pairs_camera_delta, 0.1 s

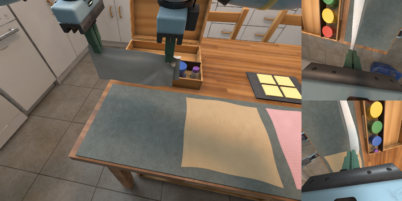R 46 -111 350, 3 53 84, 19 -83 52, 2. L -142 -142 376, 3 54 84, -20 83 -52, 2. Base. Head 0 50. Camera 407, 0 -64 -77

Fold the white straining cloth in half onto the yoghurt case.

R: position x=-3 y=-26 z=+17 rotation rx=+4.0 ry=+1.0 rz=-0.4 grip=-2 | L: position x=-4 y=-27 z=+17 rotation rx=+4.0 ry=+0.6 rz=-0.5 grip=+1 | base forward=+0 left=+0 turn_left=+0.0
